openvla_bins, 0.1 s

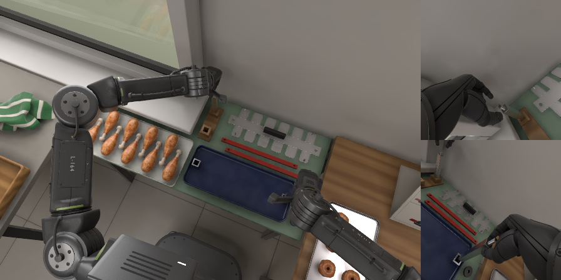R 245 130 889, 2 36 93, 38 -87 32, 5, tips 13 26 104, 13 49 106, 6 38 52, -9 36 47, -18 35 43. L 12 -165 1013, 1 35 94, -39 86 -32, 19, tips 13 -17 105, 13 -61 105, 5 -37 62, -8 -34 55, -17 -33 50. Base. Camera 1839, -2 -35 -93

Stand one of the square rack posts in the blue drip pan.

128 129 129 128 128 128 0 128 128 128 128 128 128 128 128 128 128 128 128 128 128 128 128 128 128 128 128 128 62 128 128 128 128 128 128 128 128 128 128 128 128 128 128 128 128 128 128
